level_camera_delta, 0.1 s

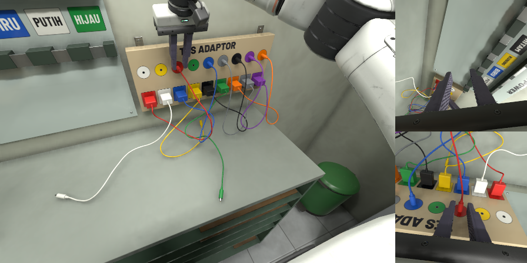R -58 212 543, -13 92 36, -94 0 -35, 26. L -491 250 169, 14 12 98, -56 -81 18, 40. Base. Head -22 43. Camera 496, 0 68 73, 100 0 0

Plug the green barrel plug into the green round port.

R512479468498490496500 L500500500 B500500500 E500500
